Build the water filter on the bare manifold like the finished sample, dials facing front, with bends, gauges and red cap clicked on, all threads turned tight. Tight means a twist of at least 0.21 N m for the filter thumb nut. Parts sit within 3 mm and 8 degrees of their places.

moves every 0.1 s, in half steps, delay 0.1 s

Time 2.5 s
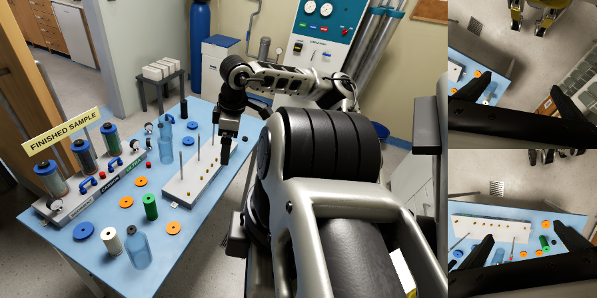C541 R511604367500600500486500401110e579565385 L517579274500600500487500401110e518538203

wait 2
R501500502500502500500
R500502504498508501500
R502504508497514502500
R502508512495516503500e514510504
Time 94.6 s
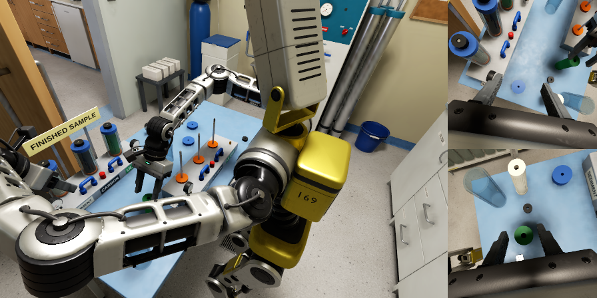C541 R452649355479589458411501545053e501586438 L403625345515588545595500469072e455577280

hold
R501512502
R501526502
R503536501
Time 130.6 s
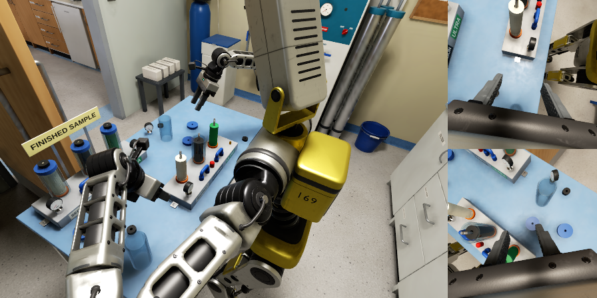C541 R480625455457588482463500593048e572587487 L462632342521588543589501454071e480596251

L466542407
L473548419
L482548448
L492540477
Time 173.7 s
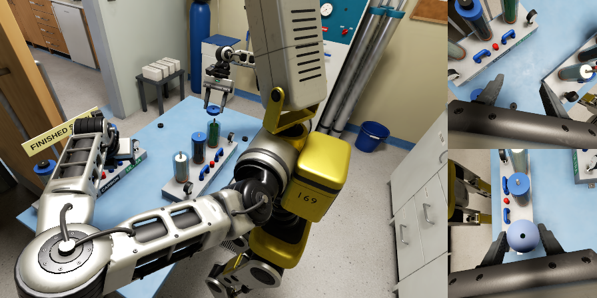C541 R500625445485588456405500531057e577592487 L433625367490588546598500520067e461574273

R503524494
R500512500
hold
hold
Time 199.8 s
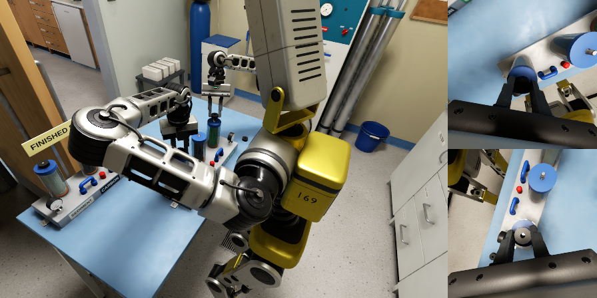C541 R501630445502593462400500495028e567594488 L474634393500600500592500538028e451566326

R500510500
R498510501
R500510500
R500512500
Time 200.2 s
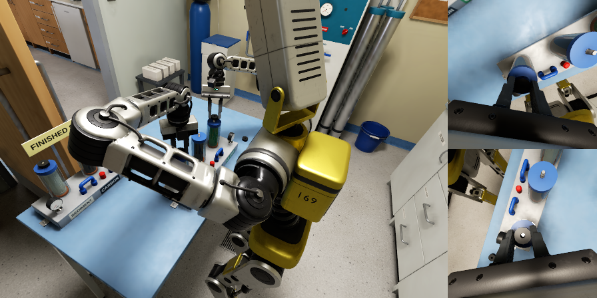C541 R501632445502593462400500495028e567595488 L474634393500600500592500538028e451566326

R500512500
R500510500
R498508501
R500500500
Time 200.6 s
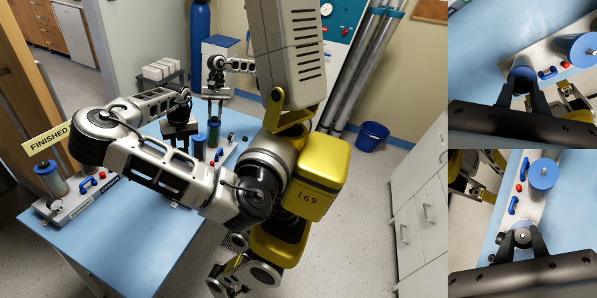C541 R501633445502593462400500495028e567595488 L474634393500600500592500538028e451566326

hold
hold
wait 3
R498500501500500500514
hold
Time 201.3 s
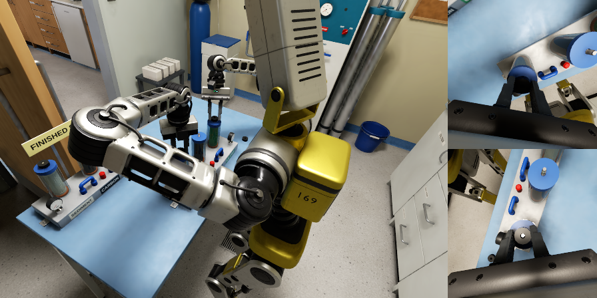C541 R501633445502593462400501495030e567595488 L474634393500600500592500538028e451566326

hold
hold
R500500500501500502500
R500502500505492502500
R503502501513480502500
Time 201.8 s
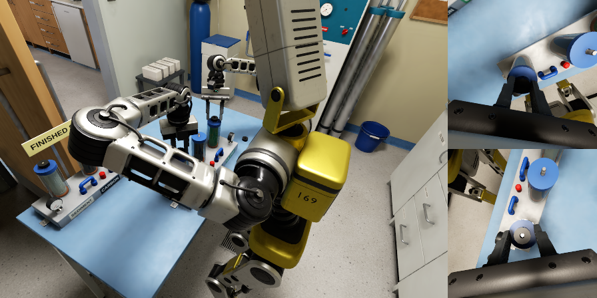C541 R501633445502593463400500494042e567595488 L474634393500600500592500538028e451566326

R504502503523464503500
R502504503530452509500
R500504504532446512500
R498504505533444514500
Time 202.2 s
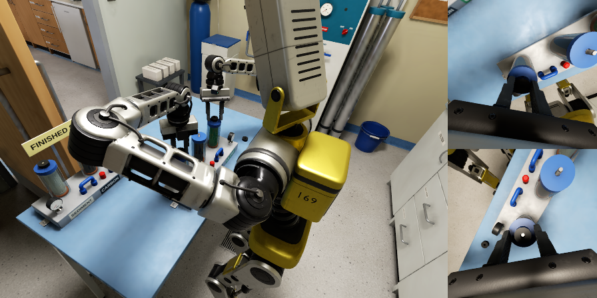C541 R501634445506598482406499465042e561594487 L474634393500600500592500538028e451566326

R497502504526456513500
R498500501515470510500
R498500501507486505500
hold
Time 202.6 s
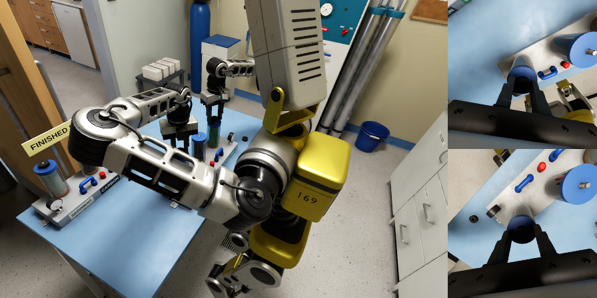C541 R501635446500600499421500439042e559593487 L474634393500600500592500538028e451566326

R500500500500500500500
hold
R501500502500504500460 L500500500500502500500
R500500500500524500460 L500500500500524500500
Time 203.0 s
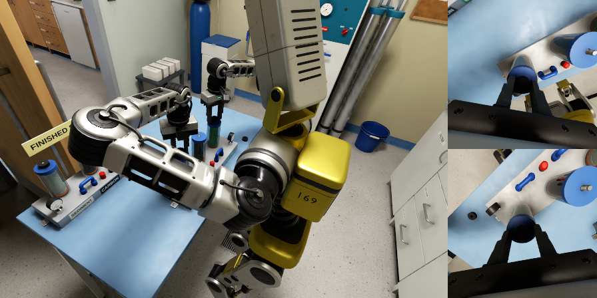C541 R501635446500600500420500440029e559593487 L474634393500600500593500538028e451566326

R500500500500550500471e499492498 L500502500500552500500
R500500500500576500500 L500502500500578500500
R500500500500594500500 L500502500500596500500
R500500500500602500500 L500502500500602500500
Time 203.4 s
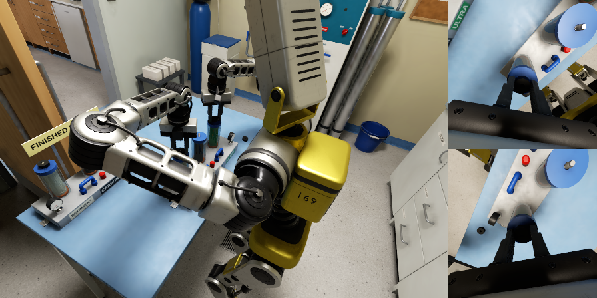C541 R501635446500600500401500488029e559592487 L474634393500600500599500484028e449570326

R500500500500604500500 L500502500500604500500e493518499
R500500500500606500500 L500502500500606500500
R500500500500606500500e502488499 L500502500500606500500
R500500500500604500500 L500502500500606500500e496516500
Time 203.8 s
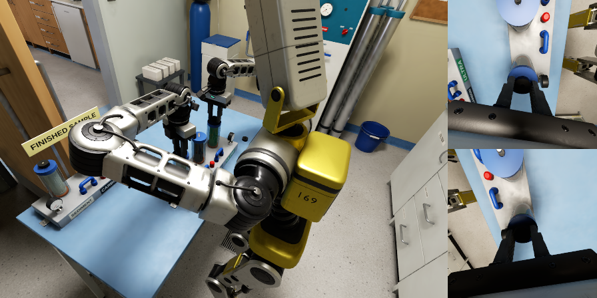C541 R501635446500600500422500563029e560591487 L474635393500600500558500418028e448574326

R500500500500604500500 L500502500500606500500
R500502500500604500500 L500502500500606500500
R500502500500604500500 L500502500500606500500
R500502500500604500500 L500502500500606500500e497514504
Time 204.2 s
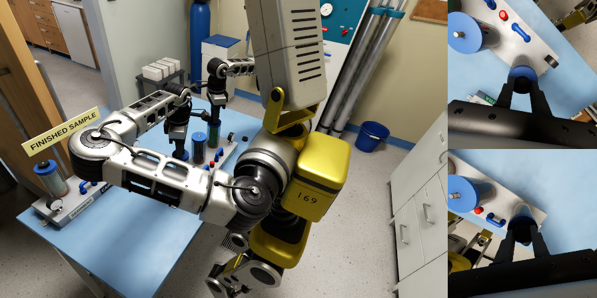C541 R501635446500600500490500599029e560590487 L474635393500600500482500402028e447578326

R500502500500606500500 L500502500500606500500
R500502500500606500500 L500502500500606500500
R500502500500604500500 L500502500500606500500
R500502500500604500500 L500502500500606500500e498510501
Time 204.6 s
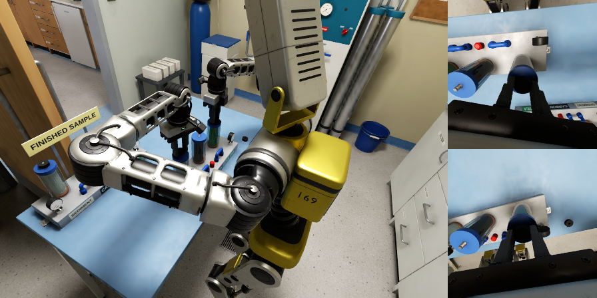C541 R501635446500600500564500577029e560590487 L474635393500600500416500445028e446581326

R500502500500604500500 L500502500500604500500
R500502500500604500500e502490499 L500502500500590500500
R500502500500604500500 L500502500500566500510
R500502500500606500500 L500502500500516500500
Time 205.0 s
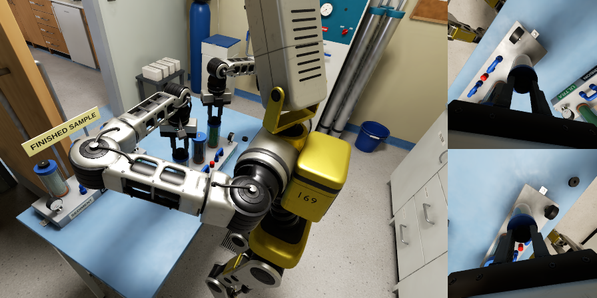C541 R501635446500600500600500509029e560588487 L474635393500600500400500508038e445583326

R500502500500604500500 L500500500500464500500
R500502500500588500500 L500500500500424500500
R500502500500566500510 L500500500500402500500e504484503
R500502500500516500500 L500500500500394500500
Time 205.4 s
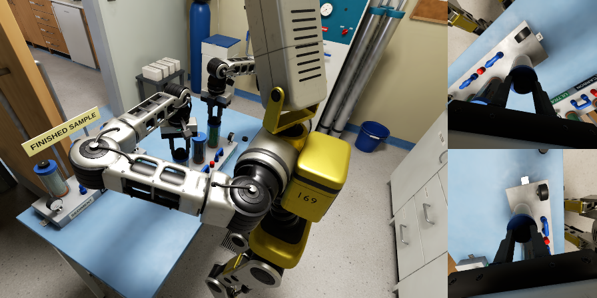C541 R501635446500600500584500446039e560588487 L474635393500600500408500460038e446582326

R500500500500464500500 L501498502500392500500
R500498500500424500500 L500500500500392500500e504482500
R498500501500402500500e500498500 L500500500500392500500
R500500500500394500500 L500500500500392500500
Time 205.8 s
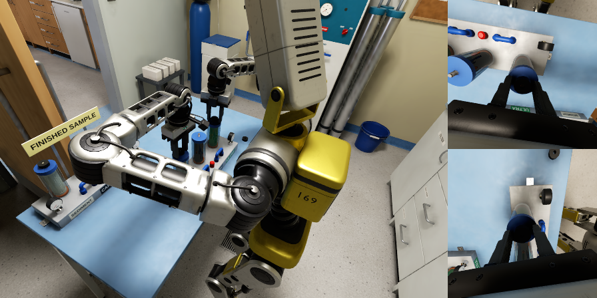C541 R501635446500600500600500492039e560588487 L474635393500600500466500406038e447578326

R499500498500392500500 L500500500500394500500
R500500500500392500500 L500500500502394499500
R500500500500392500500 L500500500502392499500e505482497
R500500500500392500500 L500500500500392500500
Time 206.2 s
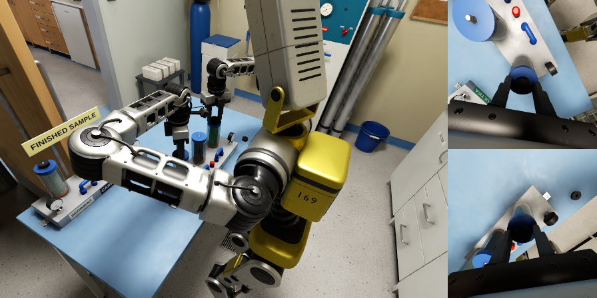C541 R501635446500600500574500567039e560589487 L474635393500600500545500411038e447575326

R500500500500392500500 L500500500500392500500
R500500500500394500500e500500500 L500500500500392500500
R500500500500394500500 L500500500500392500500
R500500500500392500500 L500500500500392500500e509476500
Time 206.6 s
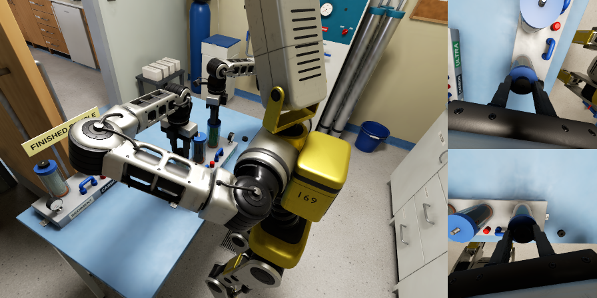C541 R501635446500600500502500600039e560590487 L474635393500600500596500472038e449571326

R500500500498392501500 L500500500500394500500
R500500500500392500500 L500500500500394500500
R500500500500392500500e500500500 L500500500500392500500
R500500500500392500500 L500500500500392500500
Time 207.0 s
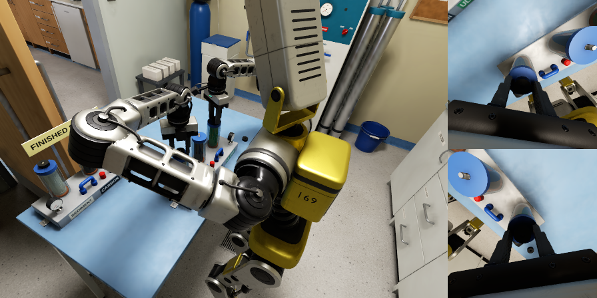C541 R501635446500600500428500570039e559591487 L474635393500600500586500551038e451566326

R501500502500394500500 L500500500500392500500e513472502
R500500500500392500500 L500500500500392500500
R500500500500392500500 L500500500500394500500
R500500500500392500500 L500500500500394500500
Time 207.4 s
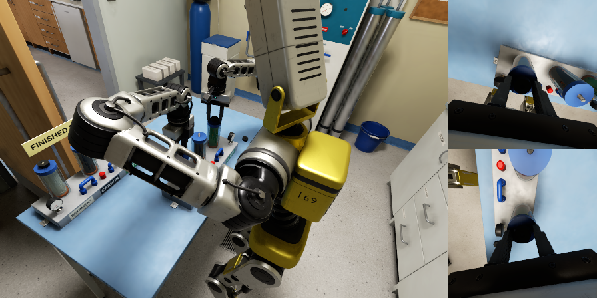C541 R501635446500600500400500496039e559592487 L474635393500600500522500597038e453561326

R500500500500392500500e500500500 L500498500500392500500
R500500500500394500500 L500500500500392500500
R500500500500394500500 L500500500500394500500e522468506
R500502500500392500500 L500500500500410500500
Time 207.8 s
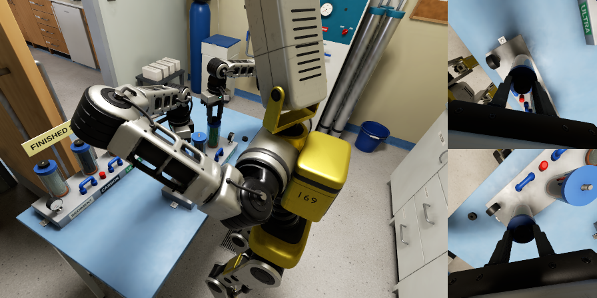C541 R501635446500600500434500425039e559593487 L473635393500600500445500583038e457554327

R500500500500396500500 L500500500500430500500
R500500500500434500500 L500500500500458500500
R500500500500476500500
hold
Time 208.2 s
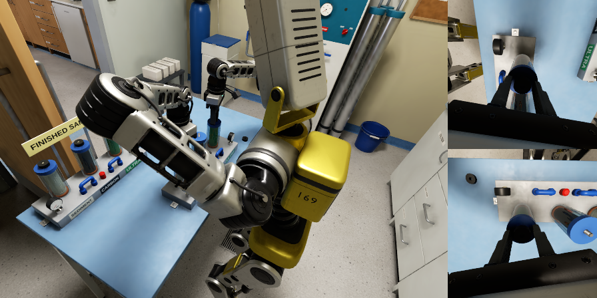C541 R501635446500600500479500402039e559594487 L474635393500600500420500560038e459551328

hold
R500500500500456500500 L500500500500528500462
R500500500500412500500e499498498 L500500500500558500500
R500500500500412500500 L500500500500582500500
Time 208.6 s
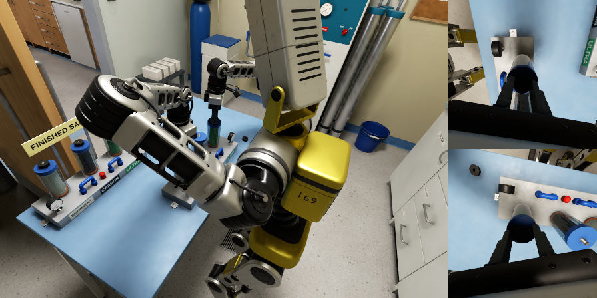C541 R501635446500600500512500401039e559594487 L474635393500600500434500575028e458553327

R500500500500436500461 L500500500500598500500
R500500500500488500500 L500500500500606500500
R500500500500542500500 L500500500500608500500
R500500500500580500500 L500500500500606500500
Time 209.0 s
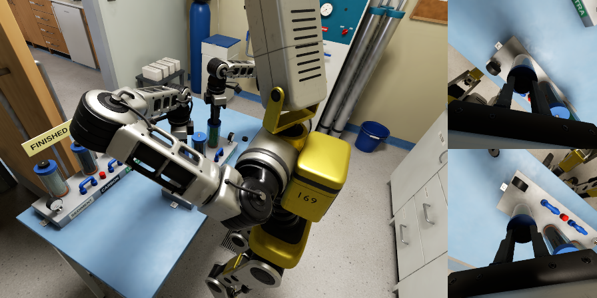C541 R501635446500600500523500403029e559594487 L474635393500600500506500600028e454560326

R500500500500598500500 L500500500500606500500e488522500
R500500500500606500500 L500500500500608500500
R500500500500608500500e499492498 L500500500500608500500
R500500500500608500500 L500500500500608500500
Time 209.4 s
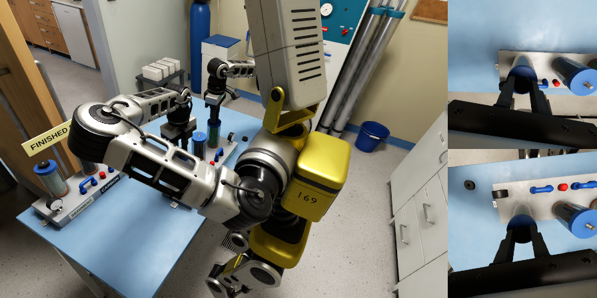C541 R501635446500600500448500414029e559594487 L474635393500600500577500564028e451565326

R500500500500608500500 L500500500500608500500
R500500500500608500500 L500500500500608500500
R500500500500608500500e500490500 L500500500500608500500e496516500
R500500500500608500500 L500500500500608500500
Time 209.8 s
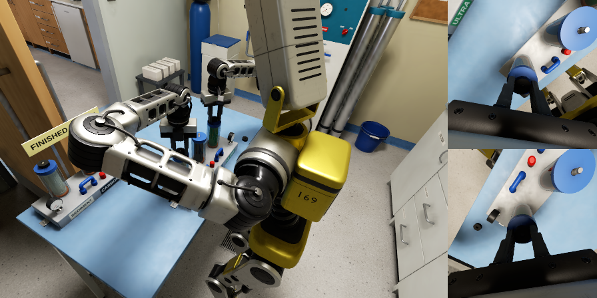C541 R501635446500600500402500479029e560592487 L474635393500600500599500488028e449570326

R500500500500608500500 L500500500500608500500
R500500500500608500500 L500500500500608500500
R500500500500608500500 L500500500500606500500
R500500500500608500500e502492499 L500500500500606500500e497512502
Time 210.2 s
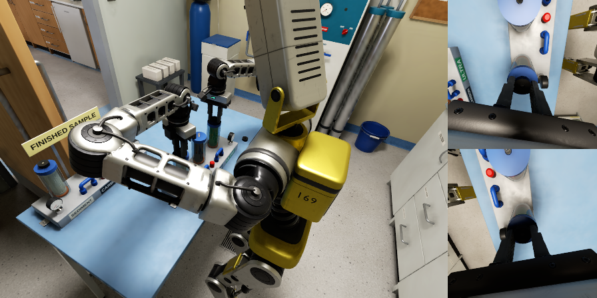C541 R501635446500600500418500557029e559592487 L474635393500600500560500420028e447575326

R500500500500606500500 L500500500500608500500
R500500500500606500500 L500500500500608500500
R500500500500608500500 L500500500500608500500
R500500500498608501500e503492501 L500500500500608500500e497512499
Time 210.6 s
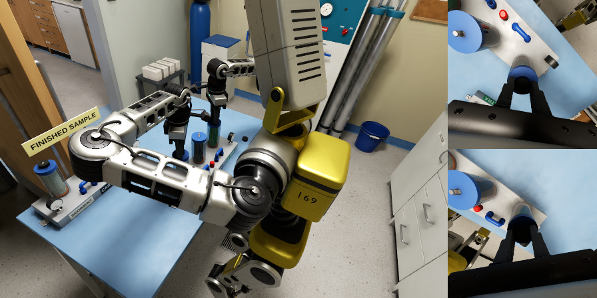C541 R501635446500600500485500599029e560591487 L474635393500600500482500402028e446578326

R500500500500608500500 L500500500500608500500
R500500500500608500500 L500500500500608500500
R500500500498608501500 L500500500500608500500
R500500500500608500500 L500500500500608500500e498510501
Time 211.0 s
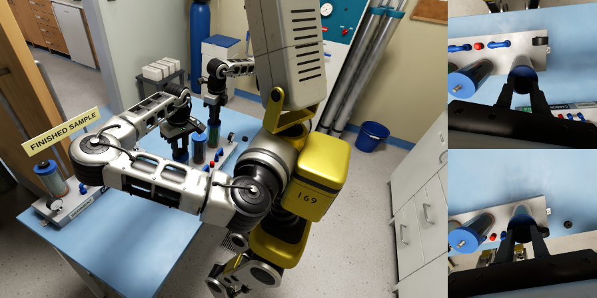C541 R501635446500600500562500579029e560590487 L474635393500600500416500446028e446582326

R500500500500608500500 L500500500500604500500
R500500500500608500500e505492502 L500500500500588500500
R500500500500608500500 L500500500500564500510
R500500500501608502500 L500500500500512500500
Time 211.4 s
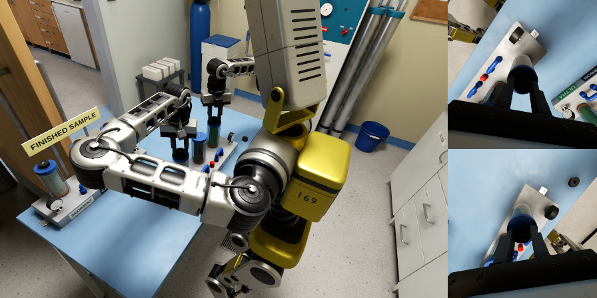C541 R501635446500600500600500509029e560588487 L474635393500600500400500508038e445583326

R499500498500604500500 L500500500500460500500
R499500498500590500500 L500500500500422500500
R499500498501564502510e502492499 L500500500500400500500e502482495
R500500500500512500500 L500500500500394500500
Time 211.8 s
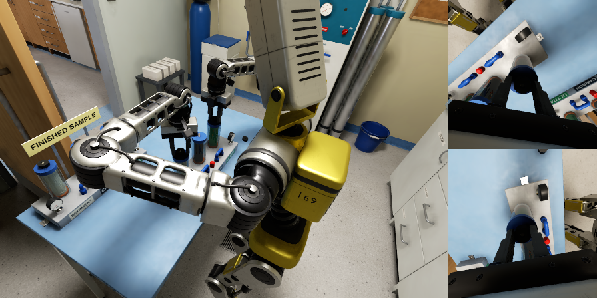C541 R501635446500600500584500446031e560588487 L474635393500600500409499459038e446581326

R500500500500458500500 L500500500500392500500
R500500500500420500500 L500500500500392500500
R500500500500402500500 L500500500502392499500
R500500500500394500500 L500500500502392499500e504480495
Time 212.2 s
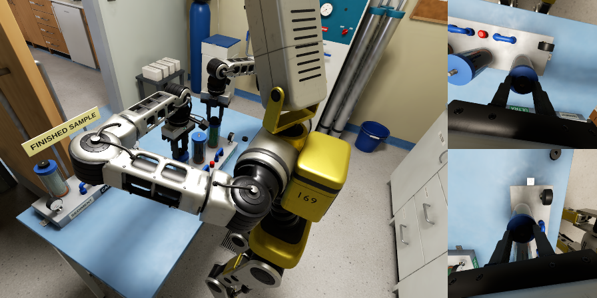C541 R501635446500600500600500494039e560589487 L474635393500600500468500405038e446579326

R500500500501392502500 L500500500500392500500
R500500500501392502500e503500501 L500500500500394500500
R500500500500392500500 L500500500500394500500
R500500500500392500500 L500500500500392500500
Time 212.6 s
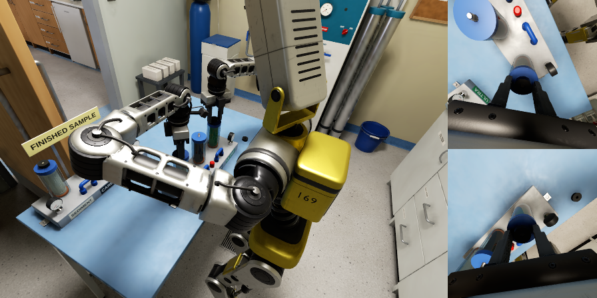C541 R501635446500600500573500569039e560589487 L474635393500600500547500412038e447575326

R500500500500394500500 L500500500500392500500
R500500500500394500500 L500500500500392500500
R500500500500392500500e498500501 L500500500500392500500e508478502
R500502500500392500500 L500500500500394500500
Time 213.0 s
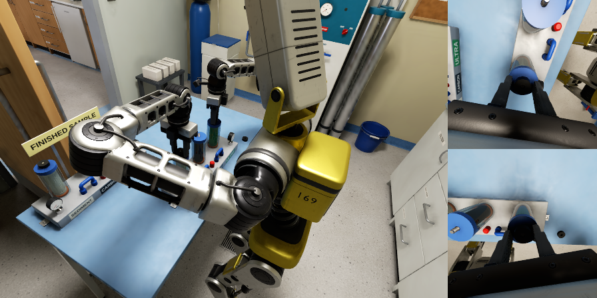C541 R501635446500600500500500600039e560591487 L473635393500600500597500474038e449571326

R500500500500392500500 L500500500500394500500
R500500500500392500500 L502500499500392500500e509476500
R500500500500400500500 L500500500500400500500
R500500500500438500500 L500500500500438500500
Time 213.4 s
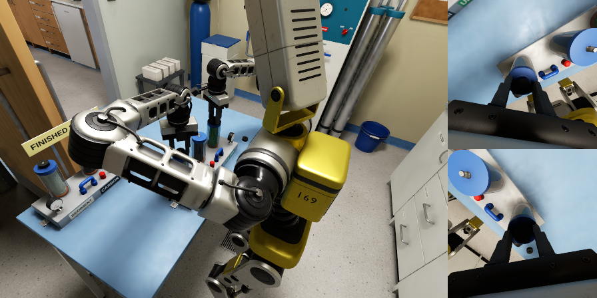C541 R501635446500600500429500570039e560592487 L474635393500600500587500550038e450566326

R500500500500478500500 L500500500500478500500
L500500500
hold
R500500500500494500500 L500500500500494500500
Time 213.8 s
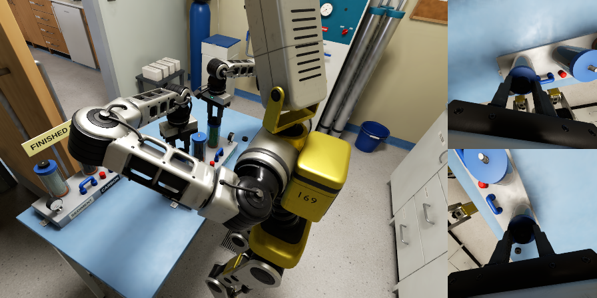C541 R501635446500600500422500563039e560592487 L474635393500600500581500558038e451566326

R500500500500456500500 L500500500500456500500
R500500500500414500500e500500500 L500500500500414500500
R500500500500396500500 L500500500500396500500
R500500500500394500500 L500500500500392500500e515470503
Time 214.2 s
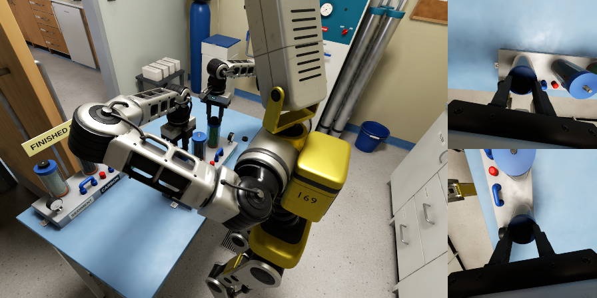C541 R501635446500600500401500514039e559592487 L474635393500600500540500592038e452563326

R500500500500392500500 L500500500500392500500
R500500500501392502500 L500498500500392500500
R500500500500392500500e500500500 L500500500500394500500
R500500500500392500500 L500500500500396500500
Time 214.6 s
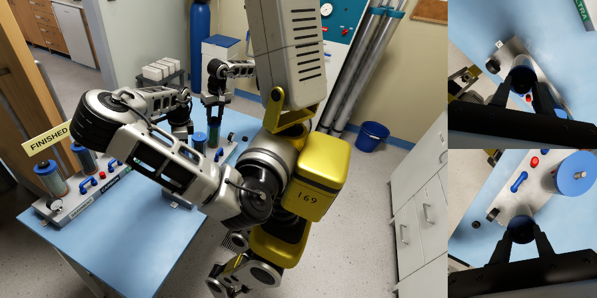C541 R501635446500600500422500437039e559593487 L473635393500600500461500592038e456557327

R498500501500392500500 L500500500500410500500
R500500500500394500500 L500500500500436500462
R500500500500394500500 L500500500500490500500
R500500500500396500500e503498501 L500500500500542500500
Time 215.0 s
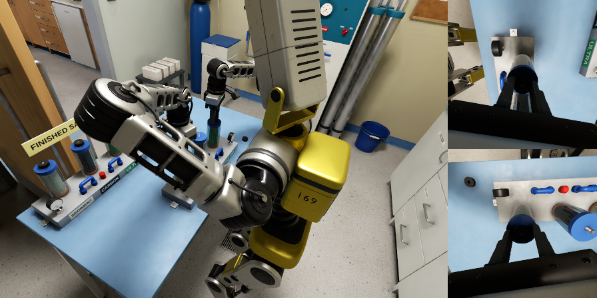C541 R501635446500600500492500400039e559595487 L474635393500600500426500567027e458554327

R500500500500410500500 L500500500500578500500
R500500500502434499462 L500500500500598500500
R500502500502488499500 L500500500500606500500
R500500500500542500500 L500500500500608500500e487522498
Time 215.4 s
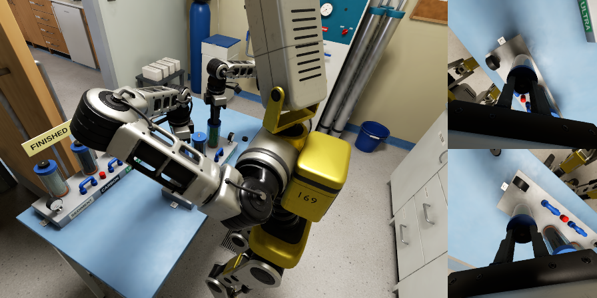C541 R501635446500600500534500406028e559594487 L474635393500600500485500599026e454559326

R500500500500580500500 L500500500500608500500
R500500500500600500500 L500500500500608500500
R500500500500606500500 L500500500500608500500
R500500500501606502500e502492499 L500500500500608500500
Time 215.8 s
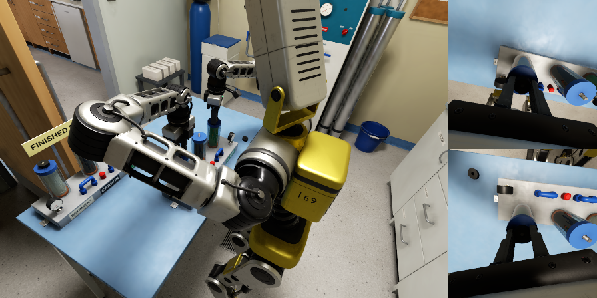C541 R501635446500600500467500406028e559594487 L474635393500600500562500578026e451565326

R500500500501608502500 L500500500500608500500
R500500500500608500500 L500500500500608500500
R500500500498608501500 L500500500500606500500e493516499
R499500498498608501500 L500500500500606500500
